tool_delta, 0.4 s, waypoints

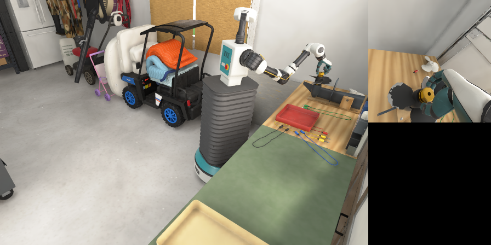R 1072 738 1814, 0 100 1, 99 -1 12, 43, tips 15 17 124, 24 75 125, 6 76 125, -10 41 65, -21 39 60. Base. Camera 1784, 0 55 83, 100 0 0

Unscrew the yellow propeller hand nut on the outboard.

R500500500500498611499t500501500m500499500r500500501l500500500 B500500500
